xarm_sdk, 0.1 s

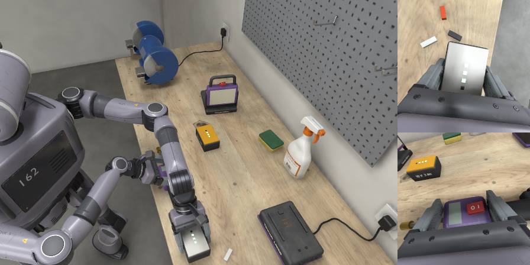R 430 258 64, 60 63 -50, 72 -69 0, 89. L 618 55 60, 35 -33 -88, -69 -73 -1, 76. Camera 774 -260 920, -29 62 -73, 90 43 1
right.set_servo_cartesian([429.8, 258.2, 64.3, -180.0, -60.1, 46.2])
right.set_gripper_position(804)
left.set_servo_cartesian([617.7, 55.3, 60.1, -179.5, -28.8, -43.7])
left.set_gripper_position(687)

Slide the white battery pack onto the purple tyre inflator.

right.set_servo_cartesian([429.8, 258.3, 64.3, -179.9, -60.1, 46.2])
right.set_gripper_position(713)
left.set_servo_cartesian([597.5, 75.0, 60.1, -179.6, -28.7, -43.7])
left.set_gripper_position(596)
